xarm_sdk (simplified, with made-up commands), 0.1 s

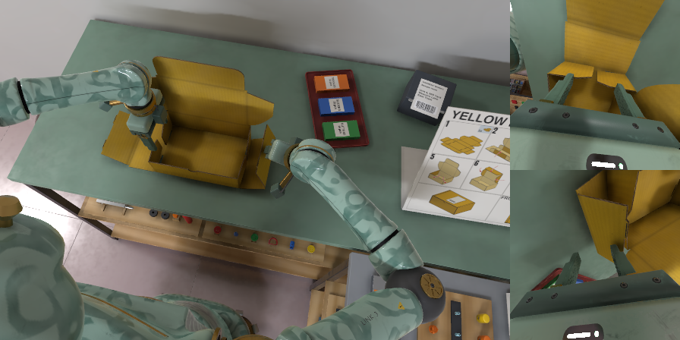R 547 -214 97, 43 34 -84, 2 92 38, 56. L 552 113 85, -2 -4 -100, 100 -2 -2, 76. Base. Camera 145 -229 903, 40 8 -92, 20 -98 0
right.set_servo_cartesian([547.2, -213.7, 96.8, 155.3, 22.9, 168.6])
right.set_gripper_position(431)
left.set_servo_cartesian([551.5, 113.1, 85.0, -178.9, 2.2, 89.0])
left.set_gripper_position(586)
base.move(0.0, 0.0, 0.0)

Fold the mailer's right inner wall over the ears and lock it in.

right.set_servo_cartesian([549.3, -200.0, 100.8, 152.2, 21.9, 167.4])
right.set_gripper_position(433)
left.set_servo_cartesian([551.0, 113.2, 75.6, -178.3, 2.2, 88.9])
left.set_gripper_position(591)
base.move(-0.1, 0.0, 0.0)
